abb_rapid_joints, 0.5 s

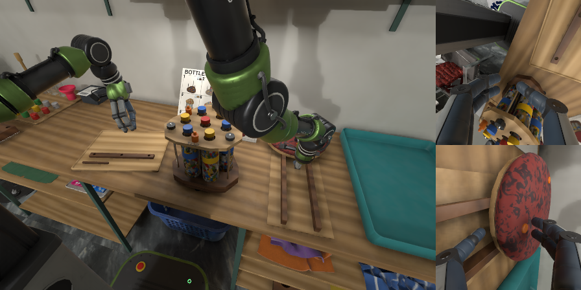R joints 41 18 48 8 -58 -45, 544 -514 65, 77 0 -64, 64 0 77, 77, tips 0 -48 145, 12 46 147, -12 46 147. L joints -18 -14 117 0 -85 -139, 338 72 227, -34 -33 -88, 87 25 -43, 26, tips 0 22 146, 12 -21 147, -12 -21 146. Torso joints 844. Base. Camera -124 -343 604, 74 18 -64, 24 -97 0
T_ROB_R: MoveAbsJ [41.0,17.6,47.7,7.9,-57.7,-44.6], vmax, fine, tool0;
T_ROB_R: g_MoveTo 77.4;
T_ROB_R: Set_thumb [0.0,-48.1,145.5];
T_ROB_R: Set_index [11.5,46.3,146.8];
T_ROB_R: Set_middle [-11.5,46.5,147.1];
T_ROB_L: MoveAbsJ [-18.5,-14.3,117.4,-0.1,-85.0,-138.6], vmax, fine, tool0;
T_ROB_L: g_MoveTo 26.0;
T_ROB_L: Set_thumb [0.0,22.3,145.9];
T_ROB_L: Set_index [11.5,-21.0,146.8];
T_ROB_L: Set_middle [-11.5,-20.7,146.4];
Set_torso [844.0];
Set_base [0.0,0.0,0.0];

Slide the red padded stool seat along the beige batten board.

T_ROB_R: MoveAbsJ [39.3,22.5,39.2,7.8,-53.8,-43.3], vmax, fine, tool0;
T_ROB_R: g_MoveTo 78.0;
T_ROB_R: Set_thumb [0.0,-48.3,145.4];
T_ROB_R: Set_index [11.5,46.7,146.8];
T_ROB_R: Set_middle [-11.5,46.9,147.1];
T_ROB_L: MoveAbsJ [-18.5,-14.4,117.6,-0.1,-85.1,-138.5], vmax, fine, tool0;
T_ROB_L: g_MoveTo 25.9;
T_ROB_L: Set_thumb [0.0,21.9,145.4];
T_ROB_L: Set_index [11.5,-20.8,146.8];
T_ROB_L: Set_middle [-11.5,-20.5,146.3];
